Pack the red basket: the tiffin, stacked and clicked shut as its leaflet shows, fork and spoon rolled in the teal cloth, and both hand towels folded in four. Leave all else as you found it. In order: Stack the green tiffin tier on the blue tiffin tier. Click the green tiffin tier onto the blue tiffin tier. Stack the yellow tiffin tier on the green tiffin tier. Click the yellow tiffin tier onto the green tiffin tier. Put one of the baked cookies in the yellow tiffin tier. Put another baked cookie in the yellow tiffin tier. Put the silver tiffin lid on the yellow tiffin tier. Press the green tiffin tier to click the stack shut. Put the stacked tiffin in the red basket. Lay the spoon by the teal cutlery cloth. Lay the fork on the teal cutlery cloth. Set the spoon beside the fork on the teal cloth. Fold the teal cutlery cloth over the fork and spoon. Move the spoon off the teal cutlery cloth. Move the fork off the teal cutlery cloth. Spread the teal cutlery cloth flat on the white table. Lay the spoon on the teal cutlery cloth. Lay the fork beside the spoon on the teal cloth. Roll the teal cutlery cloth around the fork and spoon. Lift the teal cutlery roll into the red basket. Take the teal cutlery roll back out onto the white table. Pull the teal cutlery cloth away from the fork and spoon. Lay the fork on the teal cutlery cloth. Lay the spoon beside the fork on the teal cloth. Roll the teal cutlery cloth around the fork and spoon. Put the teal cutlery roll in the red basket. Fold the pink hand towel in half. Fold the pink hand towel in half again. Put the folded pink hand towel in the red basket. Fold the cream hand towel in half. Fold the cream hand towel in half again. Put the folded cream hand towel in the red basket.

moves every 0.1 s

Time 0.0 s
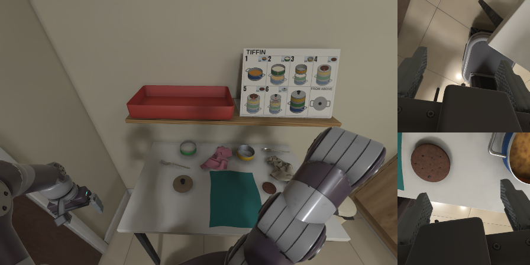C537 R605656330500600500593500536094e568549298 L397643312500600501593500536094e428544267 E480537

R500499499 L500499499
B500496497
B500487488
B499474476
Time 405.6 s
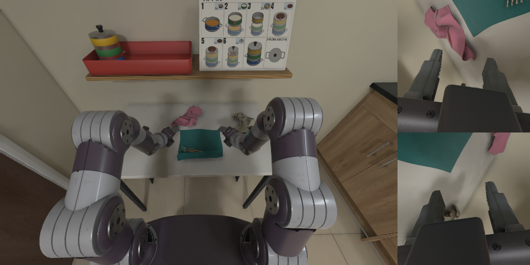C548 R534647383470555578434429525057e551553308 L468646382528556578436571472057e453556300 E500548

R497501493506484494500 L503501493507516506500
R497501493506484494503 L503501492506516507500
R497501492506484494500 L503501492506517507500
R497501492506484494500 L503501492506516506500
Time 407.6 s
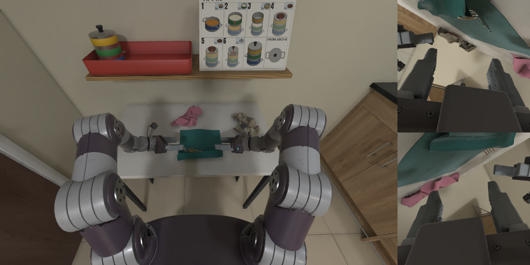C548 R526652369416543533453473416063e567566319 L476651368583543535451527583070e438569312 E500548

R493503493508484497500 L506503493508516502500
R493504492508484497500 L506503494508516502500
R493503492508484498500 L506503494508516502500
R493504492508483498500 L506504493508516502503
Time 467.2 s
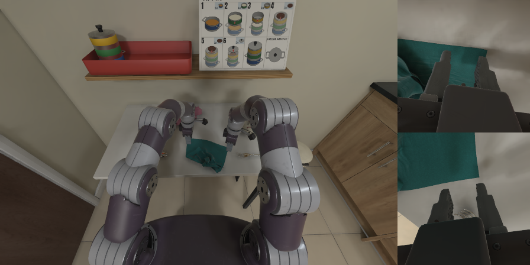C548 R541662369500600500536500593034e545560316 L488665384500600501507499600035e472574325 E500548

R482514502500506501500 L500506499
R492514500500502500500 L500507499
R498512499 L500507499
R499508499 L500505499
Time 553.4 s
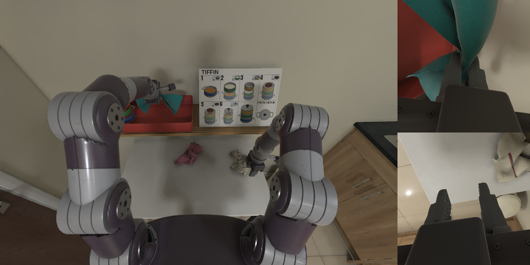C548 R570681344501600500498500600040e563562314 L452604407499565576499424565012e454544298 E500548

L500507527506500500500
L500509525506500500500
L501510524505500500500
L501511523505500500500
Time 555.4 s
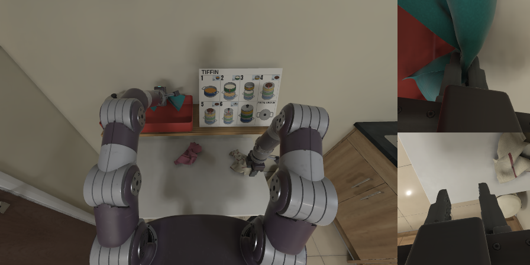C548 R570681344501600500498500600040e563562313 L452621432498552586499414551012e454563320 E500548

L500498499502500499500
L500498500504500499500
L501499501507500500500
L501499501509500500500
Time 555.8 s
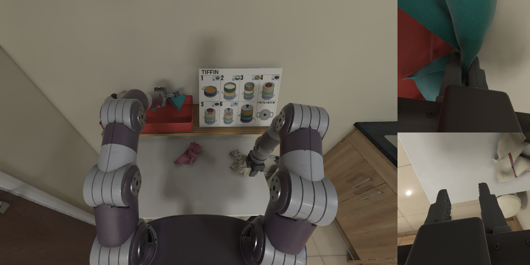C548 R570681344501600500498500600040e563562313 L452621433499547588499412547012e454563320 E500548

L500499500510500500500
L500500499510500500500
L500501498508500500500
L500503496506500500500
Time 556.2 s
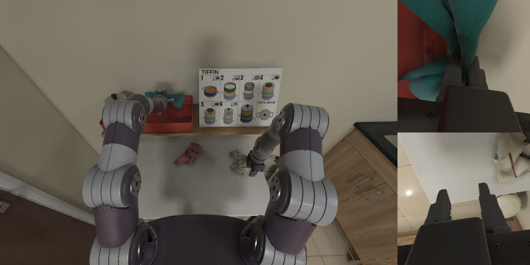C548 R570681344501600500498500600040e563562313 L452621433498535594499406535012e454565320 E500548

L500505493
L500508491
L500508491
L499508490
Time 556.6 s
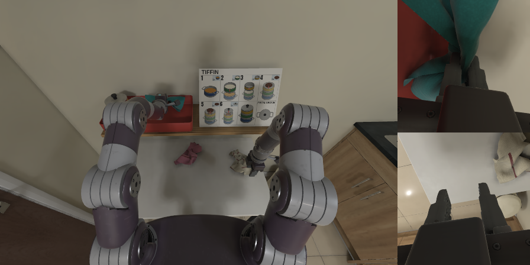C548 R570681344501600500498500600040e563562313 L453625430498533594499405533012e454565320 E500548

L499506489499500500500
L500506488497500500500
L500506489497500500500
L500505489497500500500
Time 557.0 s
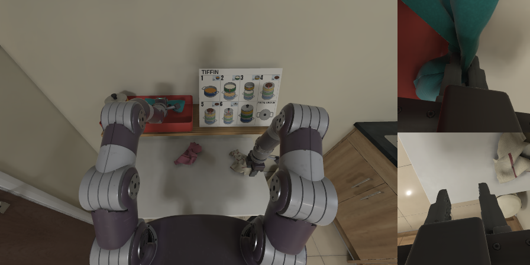C548 R570681344501600500498500600040e563562313 L453628426498536593499407536012e454564319 E500548

L500505488496500500500
L500506487494500500500
L500505487492500500500
L499505488492500500500
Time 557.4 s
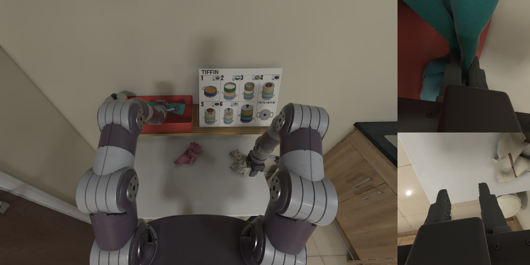C548 R570681344501600500498500600040e563562313 L453631422498543590499410543012e454562316 E500548

L500504490493500500500
L500502492495500499500
hold
hold
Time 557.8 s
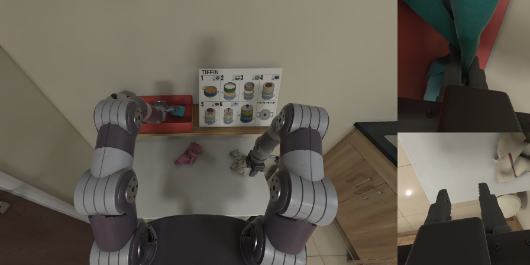C548 R570681344501600500498500600040e563562314 L453632419499550587498413550012e454560315 E500548

hold
hold
L499500498498500501500
L499501498496500501500
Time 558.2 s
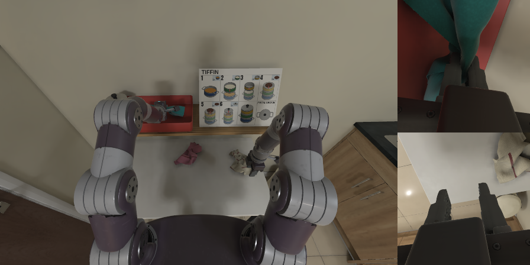C548 R570681344501600500498500600040e563562313 L453632419499551586499414551012e454560315 E500548

L499503498493501500500
L500504498491501500500
L499504497490500501500
L500504497490500501500
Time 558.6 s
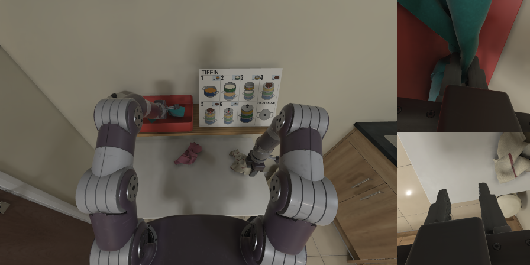C548 R570681344501600500498500600040e563562313 L452635418499561579500421561012e454560316 E500548

L500504496490500500500
L499505496490500500500
L499505496490500500500
L499506495490500500500
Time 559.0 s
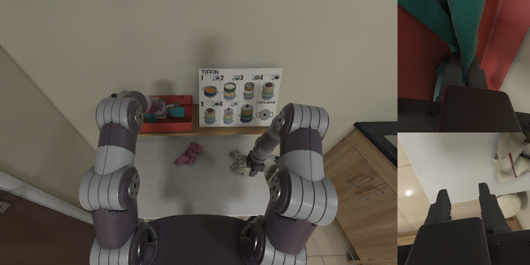C548 R570681344501600500498500600040e563562313 L452637417499572570500430572012e454561317 E500548

L500505494490500500500
L500505494490500500500
L500505494491500500500
L499505493490500500500
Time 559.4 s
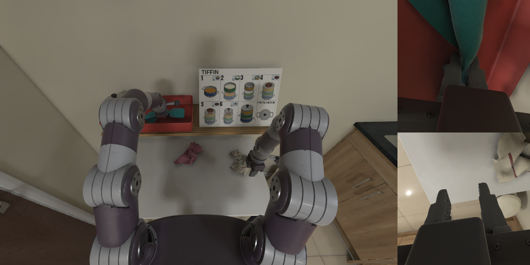C548 R570681344501600500498500600040e563562313 L453640415499581559500441581012e454562319 E500548

L499504492490500500500
L499505492490500500500
L500505491490499500500
L500504490490499500500
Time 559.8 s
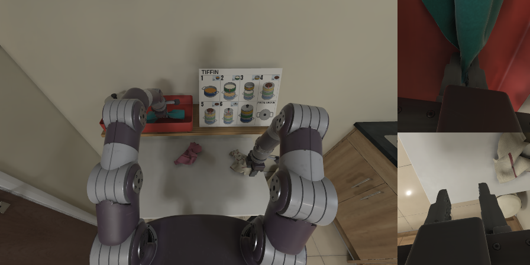C548 R570681344501600500498500600040e563562314 L452642412499589546499454589012e454564322 E500548

L500504489490500500500
L499503488490501500500
L499504488489500500505
L500504487490500500500
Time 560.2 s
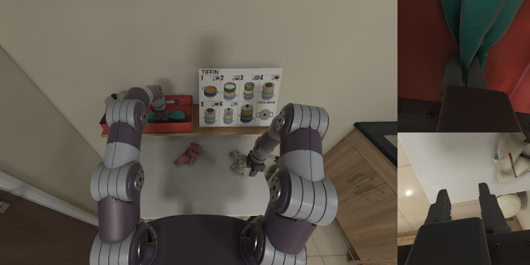C548 R570681344501600500498500600040e563562314 L452643409499594535499465594011e454567324 E500548

L500503487491500500500
L500502485492500500500
L499501484493500500500
L499502483493500500500
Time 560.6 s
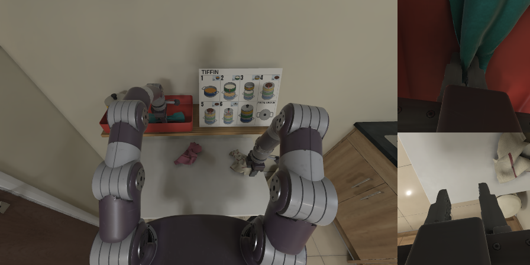C548 R570681344501600500498500600040e563562313 L453644403500597522499478597011e454567324 E500548

L500502486494500500500
L500502489495500500500
L500502493
hold
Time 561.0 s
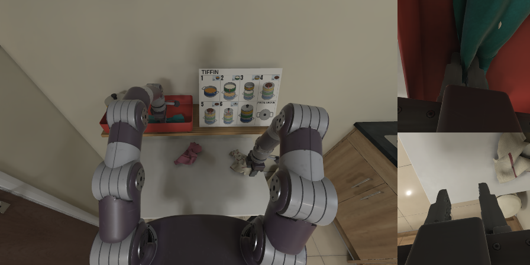C548 R570681344501600500498500600040e563562314 L453645399500599516499484599011e454567324 E500548

hold
hold
hold
L499500498500500500513
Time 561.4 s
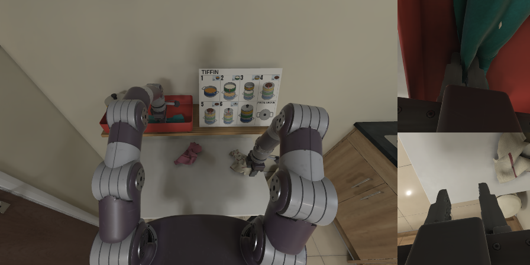C548 R570681344501600500498500600040e563562314 L453645398500599516499484599011e454567324 E500548

hold
L499499498500499500495
L500497499501499500503
L500496499
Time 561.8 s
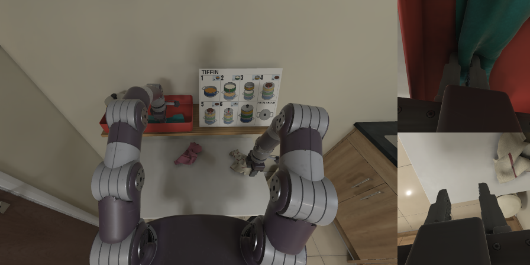C548 R570681344501600500498500600040e563562313 L453645398499599516498484599027e454566323 E500548

L500494499502500500500
L500490500503500500500
L500487500503500500503
L500484500503500500500
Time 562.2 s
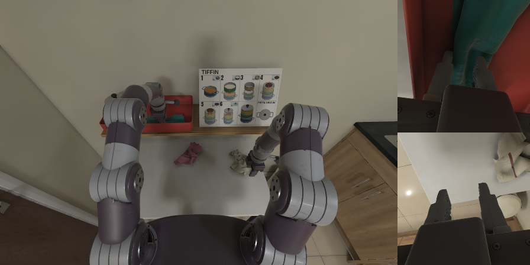C548 R570681344501600500498500600040e563562313 L453641398499598519498481598030e454564322 E500548

L500482500503500500500
L503480504506500500500
L507480507508500500504
L512479512509500500500
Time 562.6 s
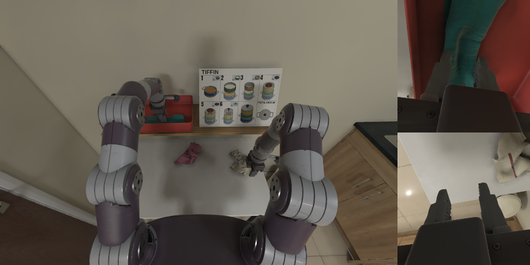C548 R570681344501600500498500600040e563562313 L454635400499597526498474597034e455560318 E500548

L515481514509500500500
L516486514508500500500
L516491512506500500500
L514494510505500500500
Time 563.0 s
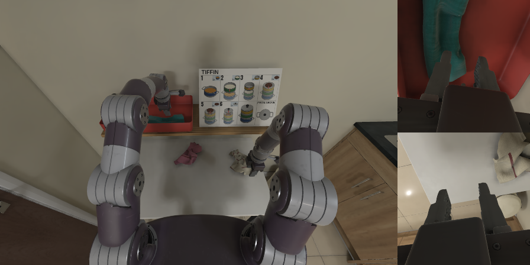C548 R570681344501600500498500600040e563562314 L460628406499593536498464593034e458559318 E500548

L513495509504500500500
L511497506503500500500
Re500501500 L508498504503500499500e504499503
L504499501e502498502
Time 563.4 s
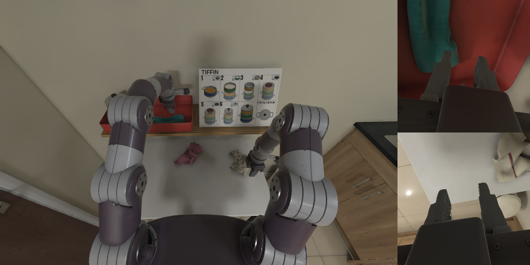C548 R570682344501600500498500600040e563562313 L465627410499591541498459591034e460560319 E500548

Le500500502
hold
L499499499
hold
hold
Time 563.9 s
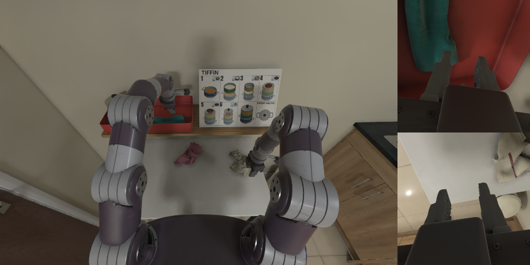C548 R570682344501600500498500600040e563562313 L466628410499591542498458591034e460560319 E500548

L499499498
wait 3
L495501495498500500500
L489503491496500500503
L484505488495501500500
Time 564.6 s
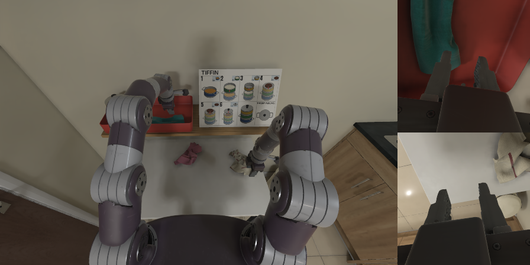C548 R570682344501600500498500600040e562562313 L464628409499592540498460591034e459559318 E500548

L482507486494501500500
L482510484493500501500
L484511484492500501500
L485513485492500500500
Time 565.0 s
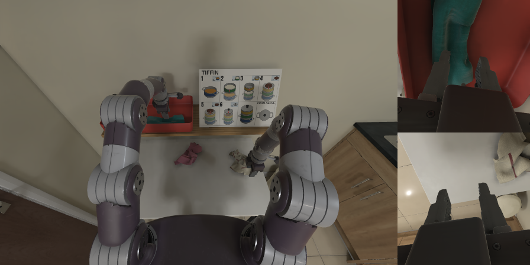C548 R570682344501600500498500600040e563562313 L457633403499595530499470595037e456559319 E500548

L487514486493500500500
L491515489493500500500
L494514492494500500500
L497513495496500500500
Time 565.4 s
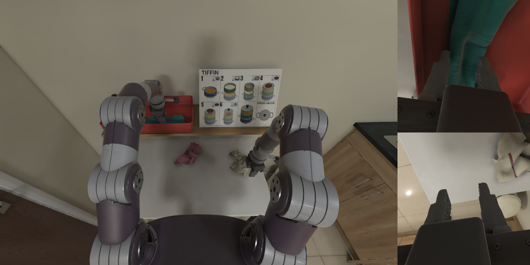C548 R570682344501600500498500600040e563562313 L453638399500598522499478598037e454562321 E500548

L499513497
L500512498499500500500
L500511498498500500500
L500508499
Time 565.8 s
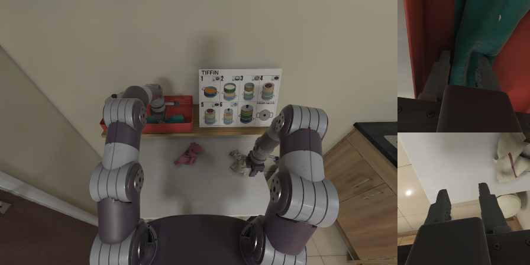C548 R570682344501600500498500600040e563562313 L452644398500598518499482598037e454565323 E500548

L500506499
L500505498
hold
hold
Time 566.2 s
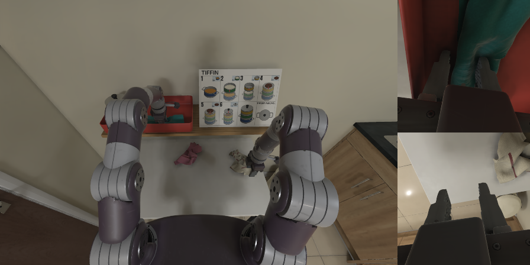C548 R570682344501600500498500600040e563563313 L453646398499598518499482598037e454566323 E500548

L499499499499500500464
hold
hold
hold
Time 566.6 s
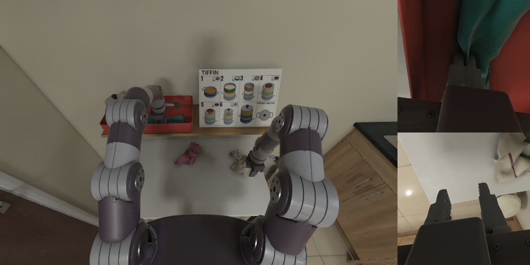C548 R570682344501600500498500600040e563562313 L452646398499599517499483599003e454566323 E500548

hold
hold
hold
L500498501501499500500
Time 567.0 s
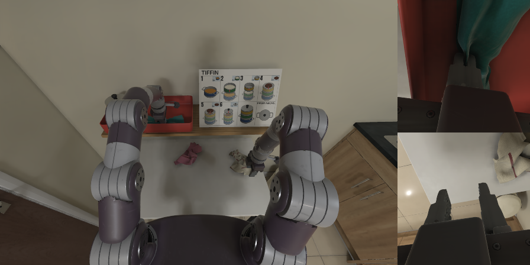C548 R570682344501600500498500600040e563563313 L452646398499599517499483599003e454566323 E500548

L501495503503499500500
L501492505504500500500
L501490506505500500500
L500488508505500500500
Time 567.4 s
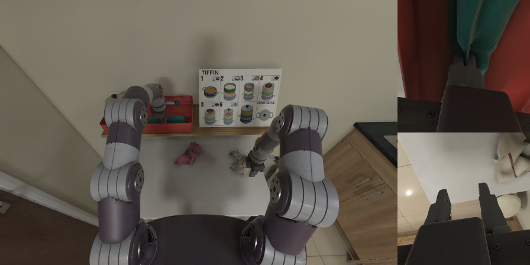C548 R570682344501600500498500600040e563562313 L453643401499597522498478597003e454565323 E500548

L500488508505500500500
L499488509505500500500
L500488509506500500500
L500488508506500500500
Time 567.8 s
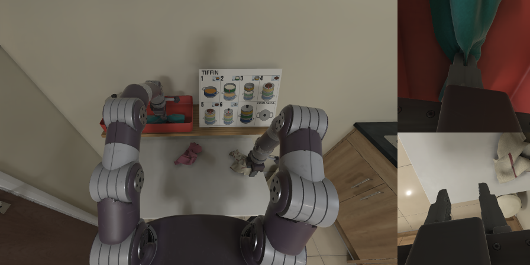C548 R570682344501600500498500600040e563562313 L453638405499596530498470595003e454564322 E500548

L500488507506500500500
L499488505505500500500
L499487503505500500500
L500486501505500500500
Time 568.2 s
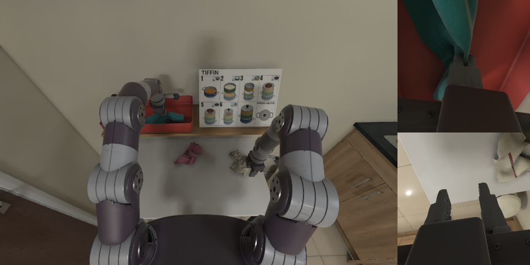C548 R570682344501600500498500600040e563562313 L453634407499593536498464593003e454561320 E500548

L500486500505500500500
L500485500505500500500
L500486501505500500500
L500488501504500500500
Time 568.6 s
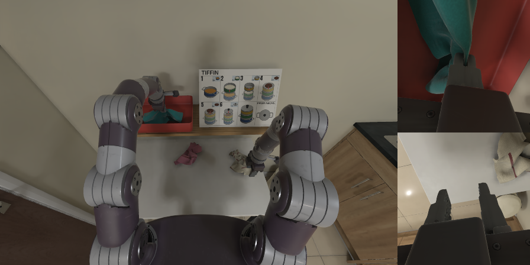C548 R570682344501600500498500600040e563562313 L453628408499590543498457590003e454558317 E500548

L500491500
L499494499501500500500
hold
hold
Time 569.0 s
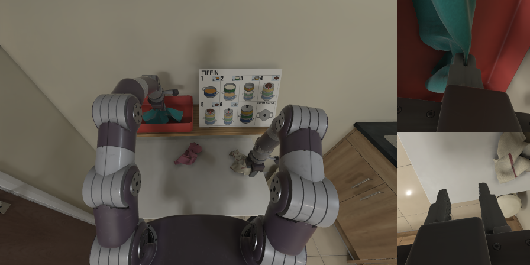C548 R570682344501600500498500600040e563562313 L453627408499590544498456590003e454557316 E500548

hold
hold
hold
L500494499502500500500
L500488499503500500500
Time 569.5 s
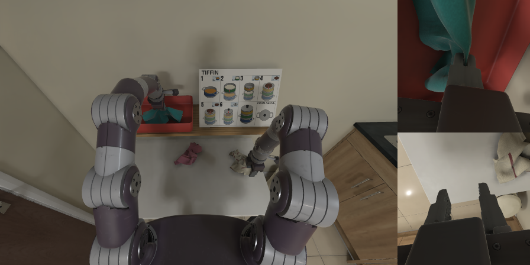C548 R570682344501600500498500600040e563562313 L453625408499589545498455589003e454557315 E500548

L500481498503500499500
L500476497504501499500
L500475496504501500500
L500475495504500500500
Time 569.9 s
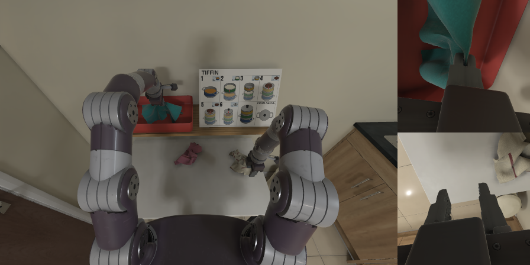C548 R570682344501600500498500600040e563562313 L453616407499587549499451587003e454553312 E500548

L500476493504500500500
L500475491504500500500
L499475486
L499475481502500500500
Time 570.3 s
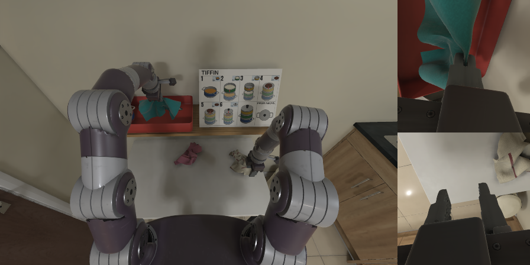C548 R570682344501600500498500600040e563562313 L453606403499585553499447585003e454547305 E500548

L500479477
L500484474
L500489470498500500500
L500492467496500500500
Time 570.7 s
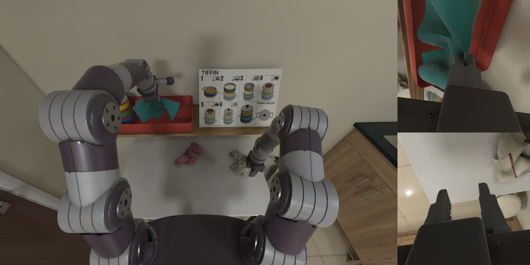C548 R570682344501600500498500600040e563563313 L453601394499584554499446584003e454541295 E500548

L500494463495500500500
L500495461495500500500
L499497460495500500500
L500498461495500500500
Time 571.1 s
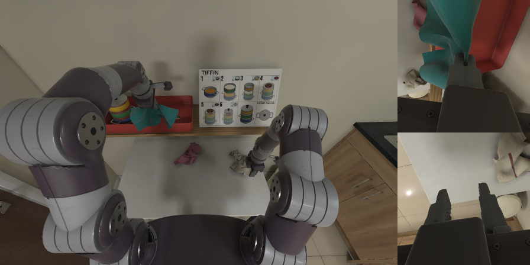C548 R570682344501600500498500600040e563563314 L453599376499588548499452588003e455536283 E500548

L502501462494500500500
L505505464493500500500
L510511465492500500500
L514515465492500500500
